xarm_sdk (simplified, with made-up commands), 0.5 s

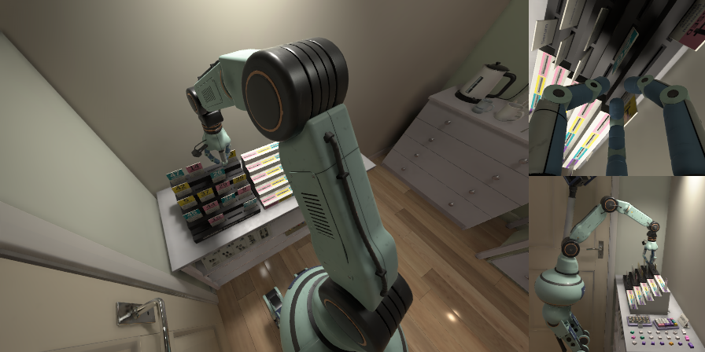R 530 90 1021, 0 0 -100, 100 0 0, 19, tips 0 -18 147, 15 9 147, -16 9 146. Base. Head -29 52. Camera 38 174 1525, 54 -30 -79, -48 -88 0
arm.set_servo_cartesian([529.6, 89.7, 1020.6, -179.8, 0.2, 89.8])
arm.set_gripper_position(116)
arm.move_thumb(0.0, -17.6, 146.9)
arm.move_index(15.2, 9.1, 146.8)
arm.move_middle(-15.6, 8.8, 146.4)
base.move(0.0, 0.0, 0.0)
head.move(-28.8, 51.8)

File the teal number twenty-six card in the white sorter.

arm.set_servo_cartesian([525.7, 121.5, 1014.9, -180.1, -0.1, 89.8])
arm.set_gripper_position(114)
arm.move_index(15.2, 9.0, 146.8)
arm.move_middle(-15.7, 8.8, 146.4)
base.move(-0.1, -0.2, 0.0)
